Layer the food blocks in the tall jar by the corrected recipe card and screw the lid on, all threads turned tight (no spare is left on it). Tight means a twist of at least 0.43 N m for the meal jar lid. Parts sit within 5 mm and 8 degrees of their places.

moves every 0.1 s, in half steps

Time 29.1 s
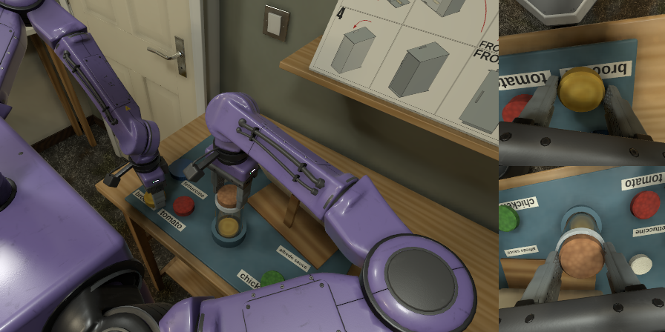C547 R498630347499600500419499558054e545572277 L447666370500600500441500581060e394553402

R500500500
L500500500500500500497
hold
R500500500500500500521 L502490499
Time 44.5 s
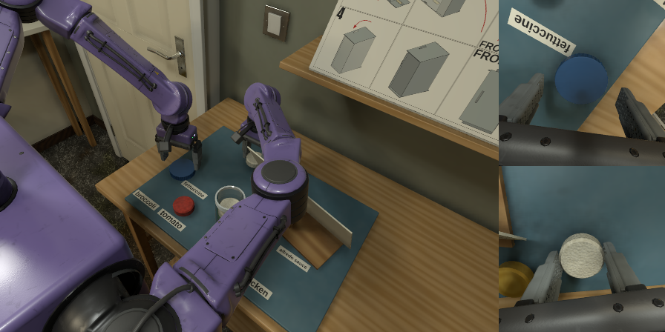C547 R514662408500600500416500554054e519597326 L461658397500600500404500529093e394552400

R425420448500504500500
R410414434
R404414426500504500500e537432458
R406414422e529432459
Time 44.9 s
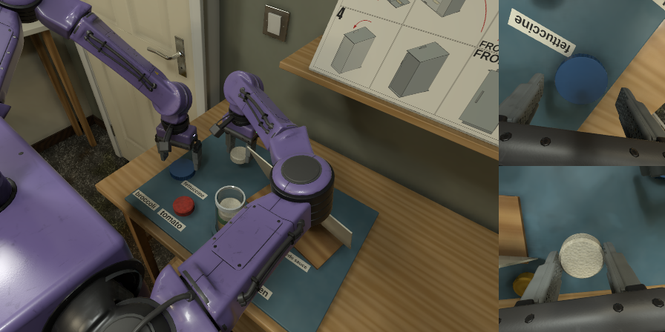C547 R501649399500600501417500555054e526587320 L460658397500600500404500529093e394552400

R412414416498504501500e523434461
R424412407498504501500e523430454
R439412396e526430444
R464416386498504501500e533436429
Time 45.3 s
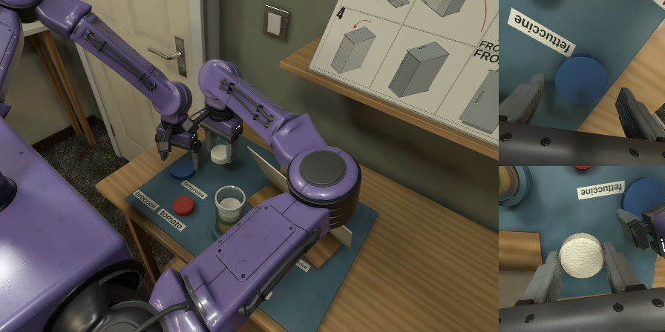C547 R490635384500600501418500557054e530576312 L460658397500600500404500529093e394552400

R488420378e540442412
R515434371e547456394
R532448368e548468383
R542466368e548484376
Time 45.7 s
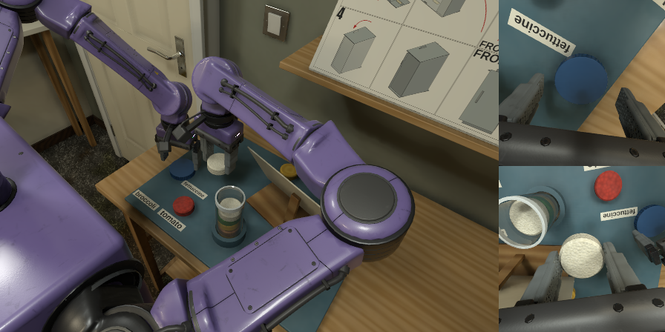C547 R491625365500600501418499558054e537568297 L460658397500600500404500529093e394552400

R544482374497502500500e542498378
R537498394
R527510421
R516510454
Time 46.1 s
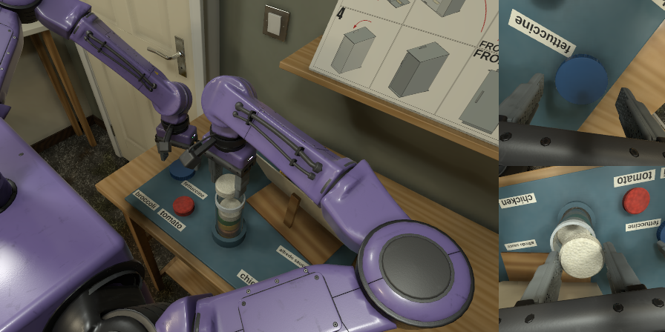C547 R497625349500600501419500558054e543569280 L461658397500600500404500529093e394552400

R509508479
hold
hold
hold
hold
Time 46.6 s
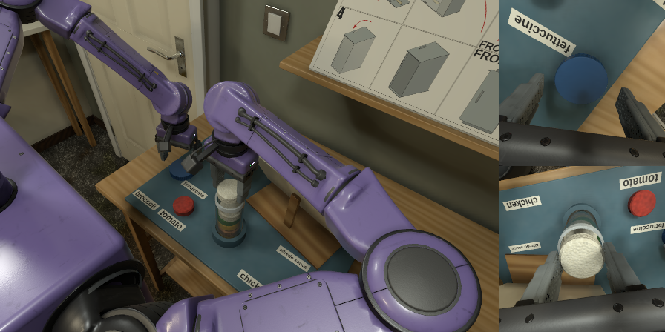C547 R498625347500600500419500558054e544569277 L460658397500600500404500529093e394552400

R500512497 L501522502500500500497
R502522499 L501544502
R502530499498500501500 L501556502500500500497
R503528500 L503550500
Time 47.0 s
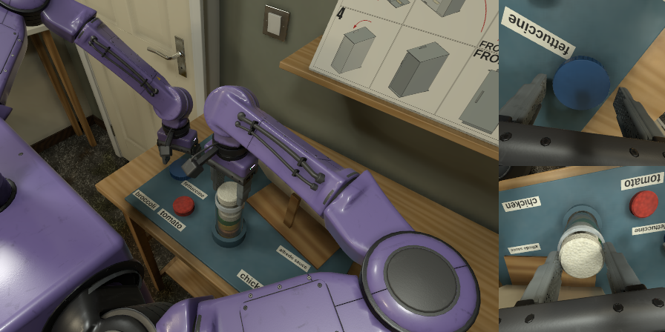C547 R498628347500600500419500558054e544570277 L461663397500600500404500529087e397554401

L501532502502500499497
R499510498
L500504500502500499497
hold
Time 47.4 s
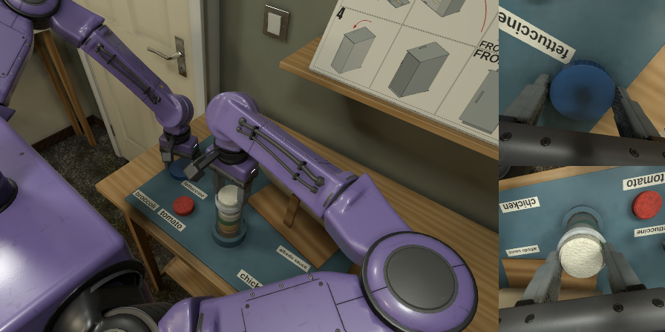C547 R498630347500600499419500558054e545571277 L461667397500600500404500529081e399555401

L500500500500500500497
hold
L500500500500500500497
hold
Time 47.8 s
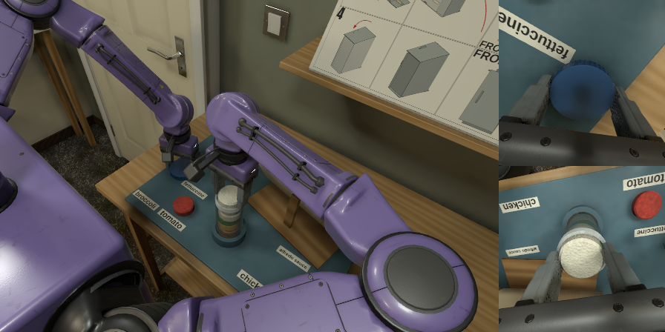C547 R498630347500600499419500558054e545571277 L461667397500600500404500529075e399555401

L500500500500500500497
hold
R500500500500500500540 L502496499
L504474495500498500500e490490497
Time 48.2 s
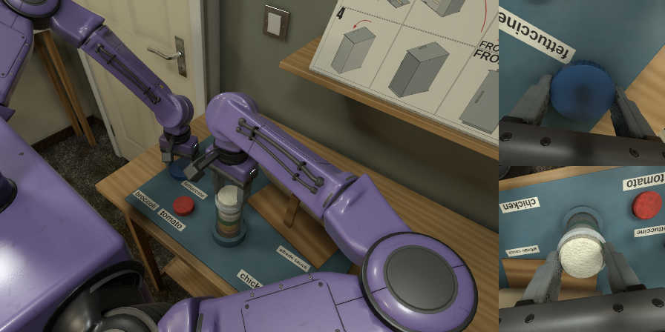C547 R498630347500600500419500558062e545571277 L461667397500600500404500529074e400555401

R502496499501502502500 L509446486500494500500e485476489
R507484490499506508500e506508478 L524416465500488500500e488460474
R518470474499514518500 L539398445500482500500e502450459
R537464446494528536500 L555392426500478500500e517446445
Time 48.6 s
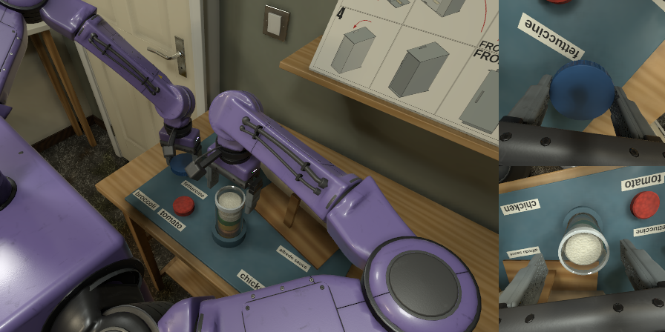C547 R499628346497600499420498561094e545572275 L464657393501600500403500525074e398550398

R556470417492540553500 L562392415498478501500e526448441
R564484394488550565500 L567396409498478501500e533452436
R563500382486554572500 L569398405498478501500e536458434
R551518376485556575500 L570404402500476500500e541462431
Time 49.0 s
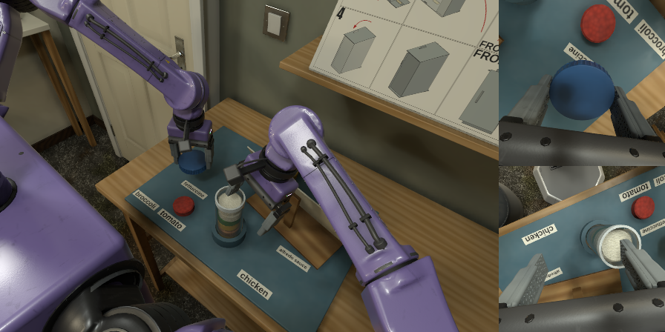C547 R508625332466594499441480578094e547581252 L474640380500600500401500512074e402542388

R535534375485556575500 L571410401500476500500e545470430
R518552378485554575500 L574422394500476500500e553476427
R503566389486552572500 L577436389498478501500
R489572417487546564500 L579456388498478501500
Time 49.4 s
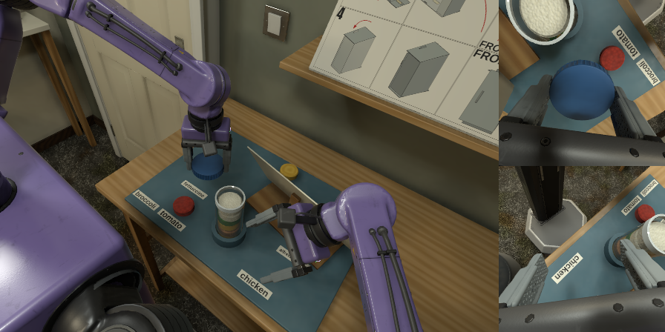C547 R513631313432573508477469592094e538595226 L486627364500600501400500499074e410538377

R480572453488542555500 L577476392497480500500
R477562502491538549500 L563500410499482498500
R475550548491536549500 L546516434499488498500e549516459
R475534595488542555500 L526518464
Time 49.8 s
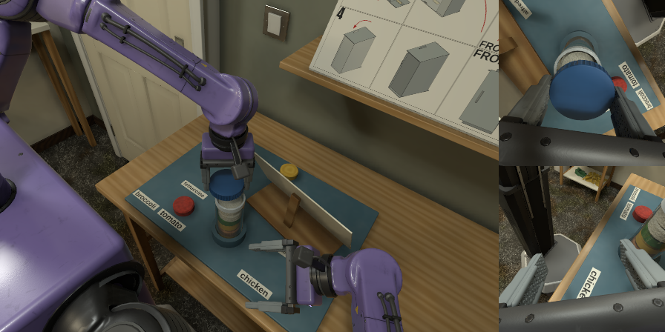C547 R510642309417551521507472596094e532599219 L497625349499600500401499489074e421538366

R477520628487548564500 L514512485499496498500
R480510649485552568500
R484502651487552567500 L500502500
R485500629488546555500
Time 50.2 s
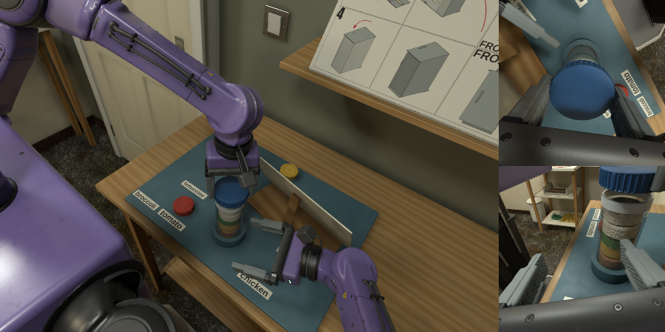C547 R506644330411523540538487592094e541597232 L498627347500600500401500487074e423540365

R487498601492536543500
R490498564494524526500
hold
R498498514
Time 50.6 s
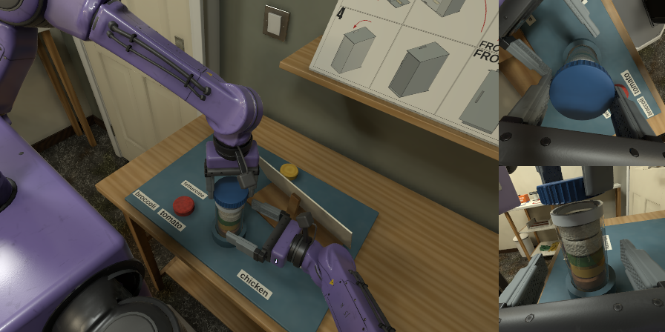C547 R505644343416508553553500585094e545598241 L498627347500600500401500487074e423539365

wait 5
R497498500
hold
hold
hold
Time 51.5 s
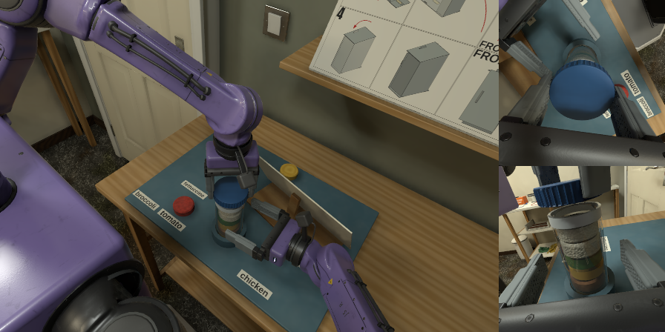C547 R504644343416508554554500584094e545598241 L498627347500600500401500487074e423539365

R471502518 L498510501500500500490
R444504536 L498522501500500500490
R428506547 L498532501500500500490
R435506543 L500534503
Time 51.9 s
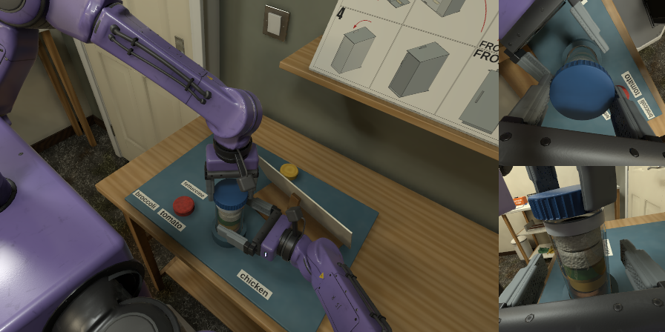C547 R498644347416508554554500584094e547598245 L498629347500600500401500487073e424540365

R457504529 L500526503
hold
hold
hold
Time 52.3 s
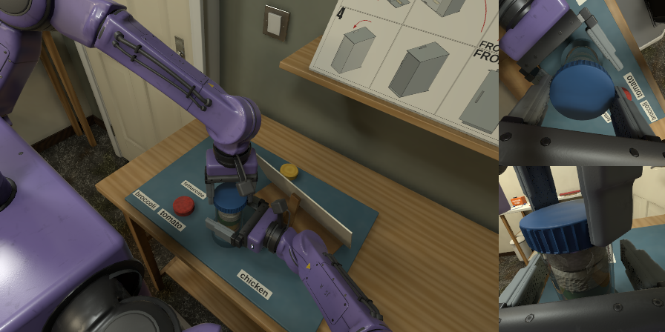C547 R493645350416508554554500584094e548598249 L498632347500600500401500488073e425541365

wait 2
R500500500
hold
R500502500
hold
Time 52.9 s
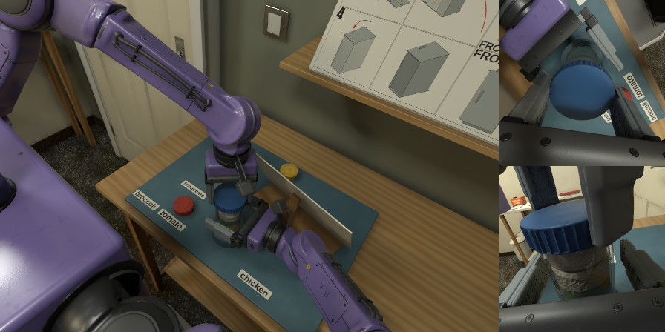C547 R493645350416508554554500584094e548598249 L498632347500600500401500488073e425541365

hold
hold
hold
R500500500500500500460
R500500500500500500460
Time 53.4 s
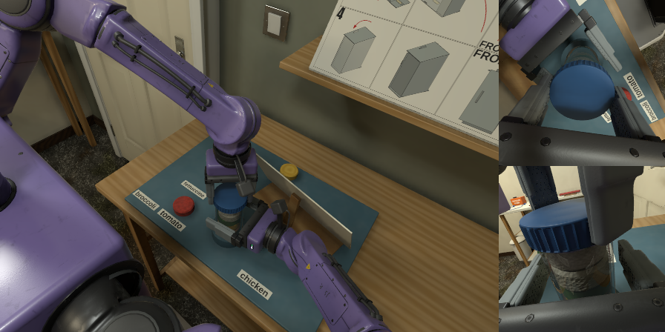C547 R493645350416508554554500584074e548598249 L498632347500600500401500488073e425541365

R500500500500500500460
R500500500500500500490
R500500500500500500490 L500502500500520500500
R500500500500500500490 L500504500500554500500
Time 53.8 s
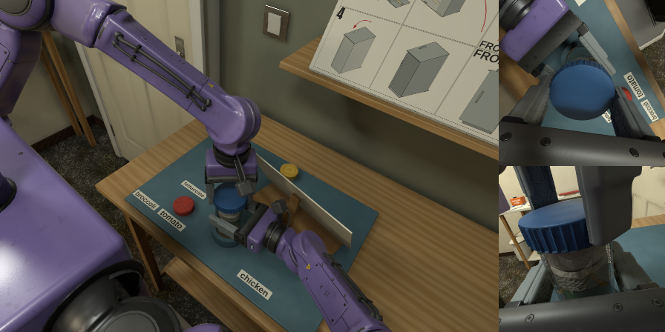C547 R493645351416508554554500584069e548598249 L498632347500600500400500491073e424541365

L500504500500594500500e505528551
L500504500500624500500
L500504500498640501500e509548573
L498504501498648501500
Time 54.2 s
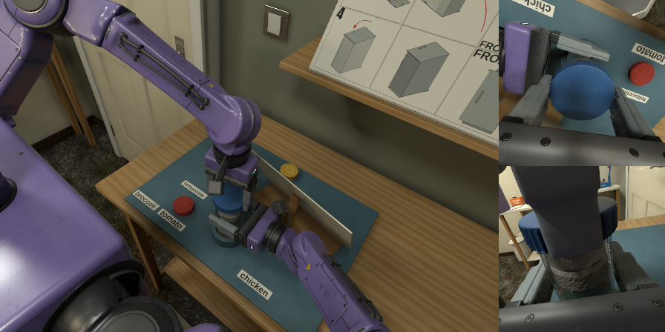C547 R493645350416508554554500584069e548598249 L498632347500600500414500552073e425545373

L498504501500650500500e510556567
L498504501500652500500
L498504501501652502500e511564559
L500504503501652502500
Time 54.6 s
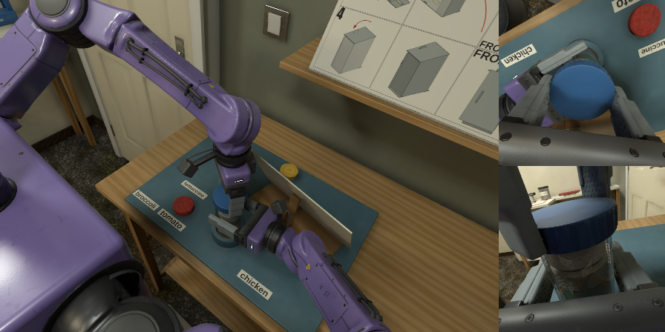C547 R493645350416508554554500584069e548598249 L498632347500600500479500598073e426553383

L500504503501652502500e511568549
L500504503501652502500
L500504503500652500500e509570540
L500504503500652500500e510570535
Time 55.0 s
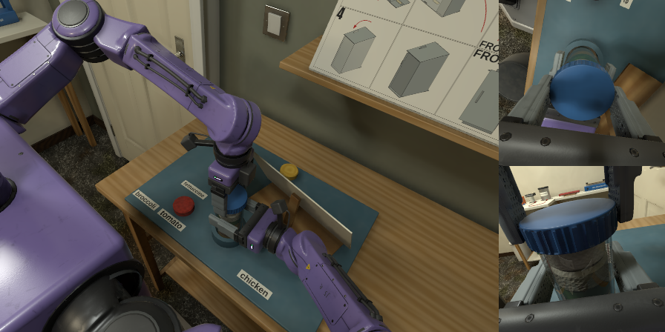C547 R493645351416508554554500584069e548598249 L498633347500600500556500583073e427563390

L500504503500650500500e511574532
L500504503500650500500
L500504503500650500500e509572523
L500504503500652500500
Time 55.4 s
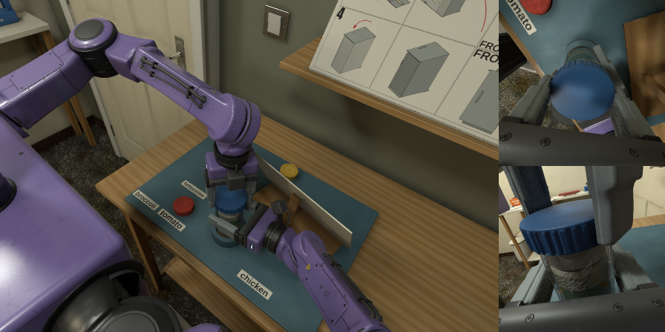C547 R493645351416508554554500584069e548598249 L498633347500600500599500517073e429574394

L501504504500652500500e511574515
L501504504500652500500
L501504504500652500500e510576507
Re498506494 L501504504500652500500
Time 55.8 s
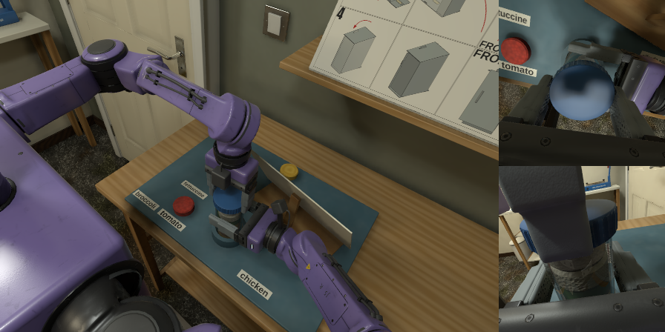C547 R493645351416508554554500584069e548598249 L498633347500600500580500440073e431584396

L501504504500652500500
L501504504500652500500e508572494
L502504503500650500500
L501504502500650500500e507572490
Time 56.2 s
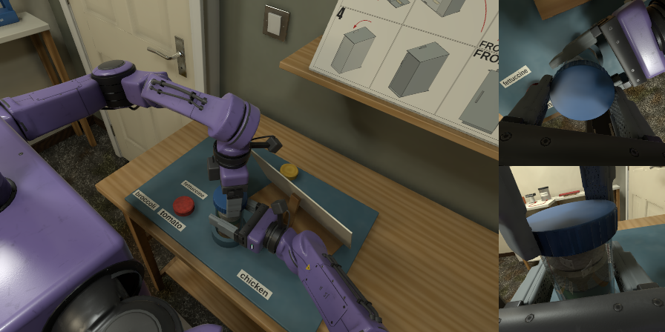C547 R493645351416508554554500584069e548599248 L498633347500600500511500401073e432595396

L501504502500652500500
L501504502500652500500e506552488
L501504502500652500500e501532494
L501504502500652500500
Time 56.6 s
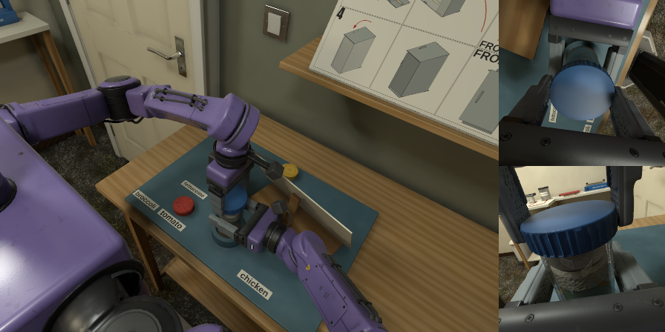C547 R493645351416508554554500584069e548599248 L498633347500600500436500423073e433603394

L501504502500644500500
L501504502500634500500
L501504502500604500500
R500500500 L501504502500566500500e503530488
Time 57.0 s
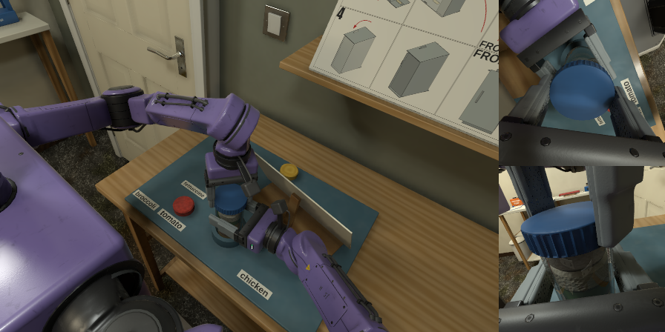C547 R493645351416508554554500584069e547599248 L498633347500600500402500481073e434608392

hold
hold
hold
hold
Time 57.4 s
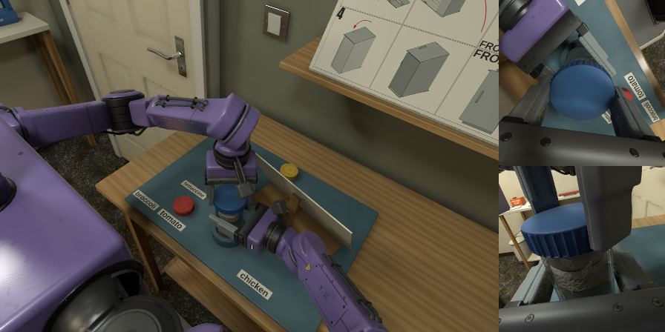C547 R493645351416508554554500584069e548599248 L498633347500600500401500489073e434610391

L501504502500500500513
hold
hold
hold
L498498501500494500500
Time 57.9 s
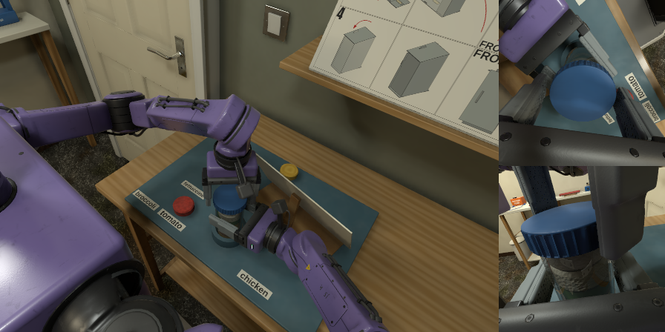C547 R493645350416508554554500584069e548599248 L498634347500600500401500489086e434610391

L500498500500466500500
L500498500500430500500
L499500498500396500500e495460516
L500500500500374500500
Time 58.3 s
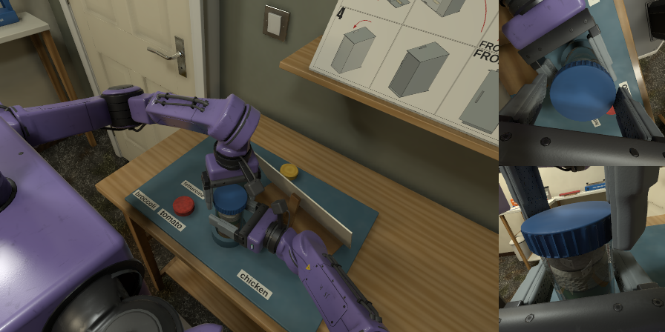C547 R493645350416508554554500584069e548599248 L498634347500600500408500462086e434607393

L498500501500364500500e490444520
L500498500500360500500e492440516
L500498500500358500500
L500498500500358500500e491438509
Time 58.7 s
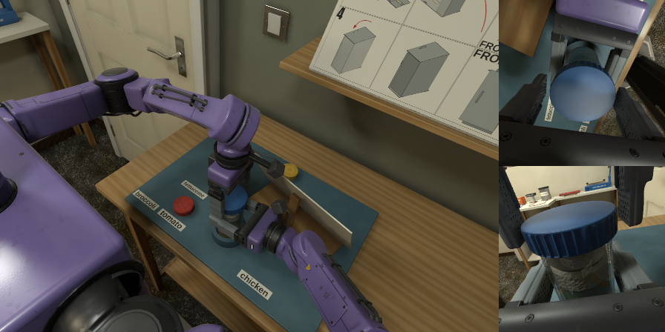C547 R493645350416508554554500584069e548599248 L498634347500600500458500409086e432598395

Re501496504 L500498500500356500500
L500498500500358500500e491442504
L500496500500358500500
L498500501500358500500e490442500
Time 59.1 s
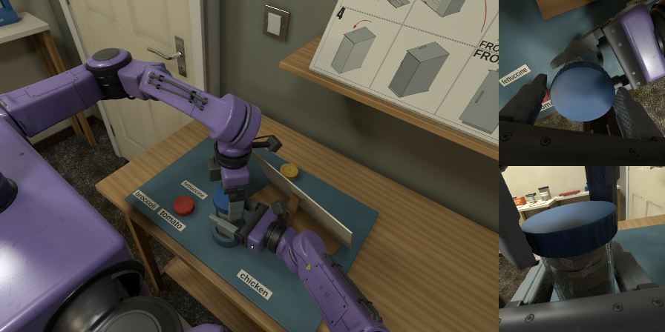C547 R493645350416508554554500584069e548599249 L498633347499600500533500406086e431588396

L498498501502358499500
L500498500502358499500e490438493
L500498500500358500500
L500500500500358500500e491440487
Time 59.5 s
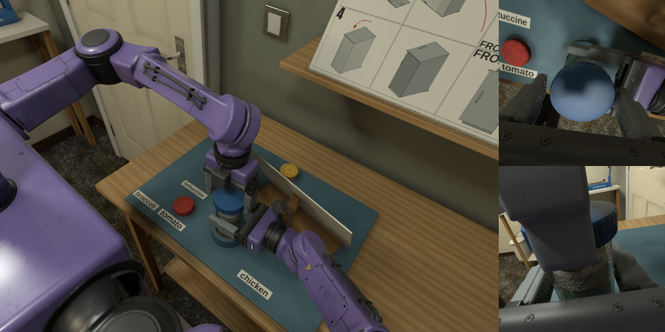C547 R493645350416508554554500584069e548599249 L498633347500600500590500456086e430578395

L500500500500356500500
L500498500500360500500e492440479
L500498500500368500500
L501498502500386500500
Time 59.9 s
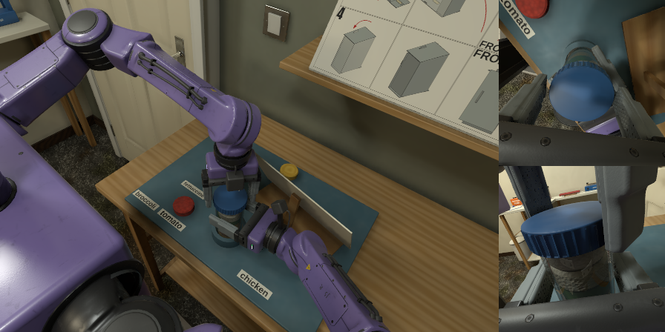C547 R493645350416508554554500584069e548599249 L498633347500600500595500530086e428568392

L500498503500422500500e494468485
L500498500500458500500
L500500500500484500500
L500500500
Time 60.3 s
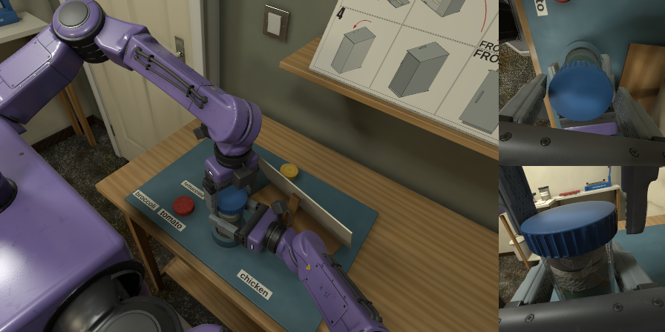C547 R493645350416508554554500584069e548599249 L498633347500600500580500560086e428564390

hold
hold
L499500498500500500460
L499500498500500500460
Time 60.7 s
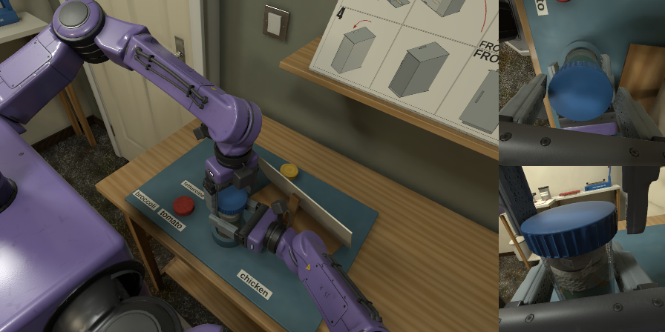C547 R493645351416508554554500584069e548599249 L498633347499600500579501561075e428564390

L500500500500500500460
L500500503500500500490
L500500503500520500490
L498500501500556500490
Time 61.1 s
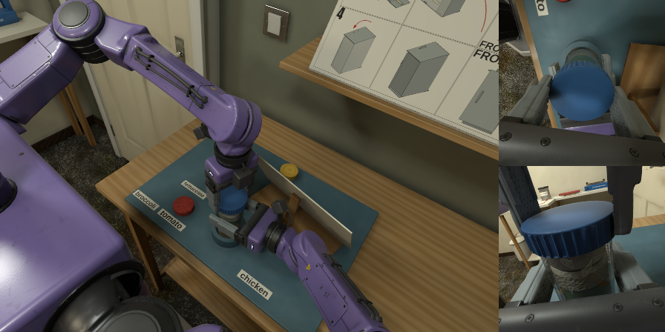C547 R493645351416508554554500584069e548599249 L498633347499600500582501558073e428564390

L500500500502596499500e506546522
L500502500500626500500
L501502502500642500500
L500502503500648500500e509570523
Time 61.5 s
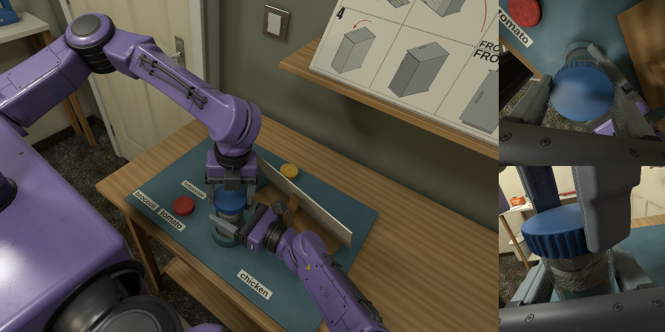C547 R493645351416508554554500584069e548599248 L498633347500600500600500496073e429571393

L498502501500652500500
L498502501500652500500e509572516
L498502501500652500500
L498502501500652500500e509574509
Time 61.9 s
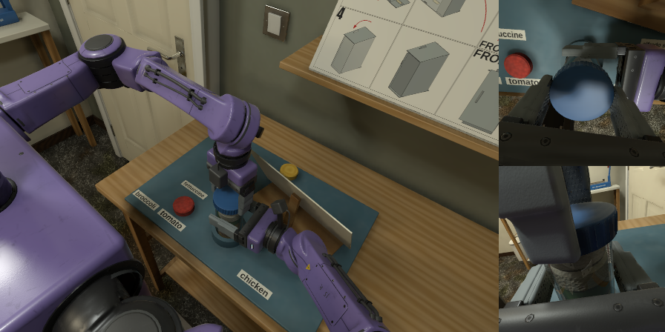C547 R493645351416508554554500584069e548599249 L498633347500600500565500424073e430582396

L498502501500652500500
L500502500501652502500e512576499
Re500502500 L500504500501654502500
L500504500501654502500
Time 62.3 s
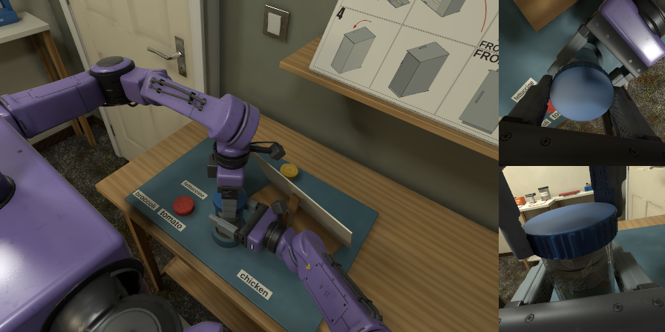C547 R493645351416508554554500584069e548598249 L498633347500600500489500401073e432593396

L498504501501646502500
L498504501501634502500
L500504503501614502500
L500504503501596502500e505544486
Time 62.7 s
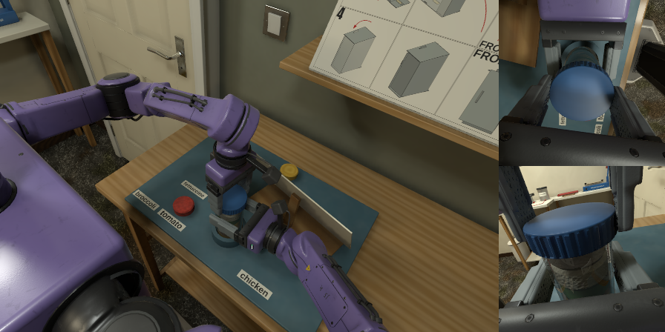C547 R493645351417508555556500583069e548599248 L498633347500600500428500431073e433602394

L500504500498576501500
L500504500500562500500
L500504500500544500500
L500504500500528500500
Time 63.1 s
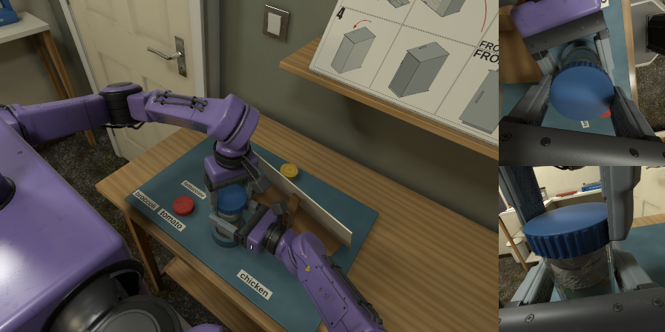C547 R493645351418508556556500583069e547598248 L498633347500600500411500455073e434606393

hold
hold
hold
hold
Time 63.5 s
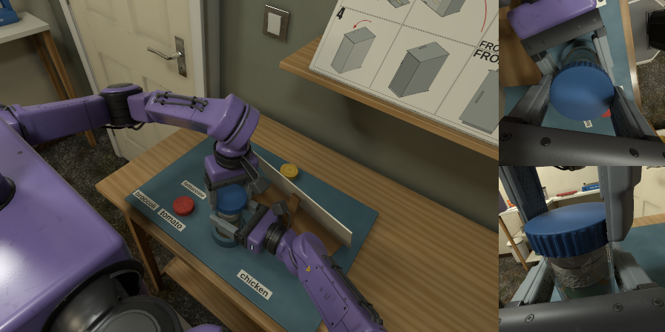C547 R493645350417508556556500583069e547598248 L498633347500600500409500458073e434607393

R496500501500494500525 L500504500500506500519
hold
hold
hold
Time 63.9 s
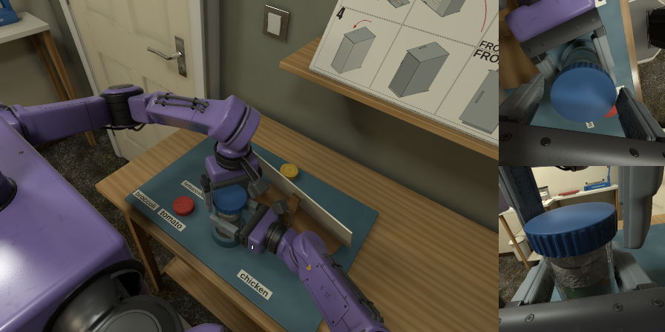C547 R493645350416508554554500584068e548598249 L498634347500600500408500460092e434607392

hold
hold
hold
hold
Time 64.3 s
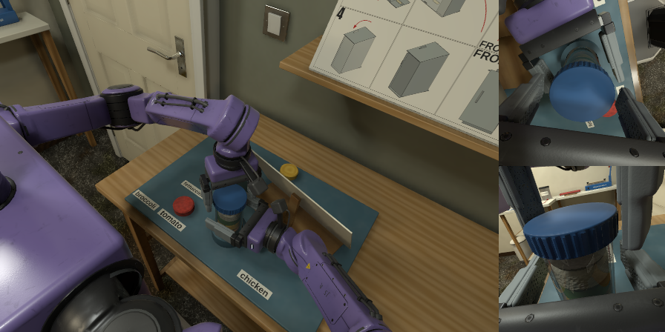C547 R493645351416508554554500584094e548598249 L498634347500600500408500460092e434607392

R515498489 L500486500
R540496473 L500462500
R572492453 L500434500
R597490436 L500412500
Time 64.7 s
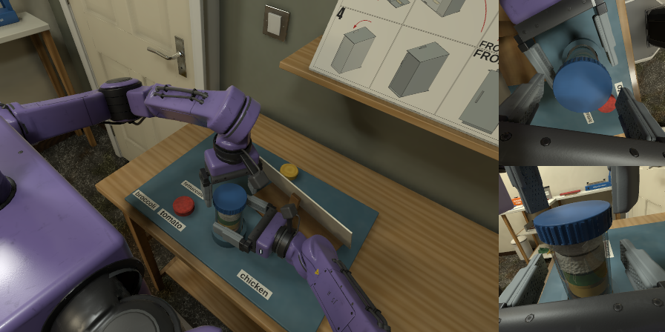C547 R499644346416508554554500584094e547598246 L498628347500600500408500460092e434603393

R607490429 L500402500
R604490432 L499404498
R582492445 L500424500
R550494466 L500454500
